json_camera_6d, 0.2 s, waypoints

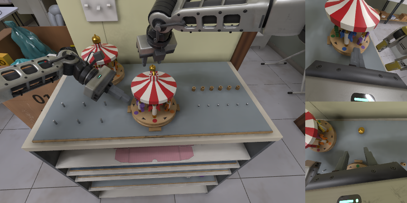R -3 -146 541, -15 26 96, 95 -22 20, 46. L -88 -10 502, 83 53 20, -30 71 -64, 0. Base. Head -2 48. Camera 431, 0 -67 -74
{"right": {"position": [-0.003, -0.146, 0.541], "rotation": [-0.262, -0.942, 0.211, 0.954, -0.220, 0.203], "gripper": 0.046}, "left": {"position": [-0.088, -0.010, 0.502], "rotation": [0.478, -0.471, -0.741, -0.296, 0.708, -0.641], "gripper": 0.000}, "base": [0.000, 0.000, 0.000], "head": [-0.027, 0.838]}

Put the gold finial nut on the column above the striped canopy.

{"right": {"position": [0.001, -0.168, 0.636], "rotation": [-0.260, -0.955, 0.141, 0.952, -0.229, 0.205], "gripper": 0.046}, "left": {"position": [-0.088, -0.010, 0.501], "rotation": [0.481, -0.467, -0.742, -0.298, 0.709, -0.639], "gripper": 0.000}, "base": [0.000, 0.001, 0.001], "head": [-0.029, 0.838]}
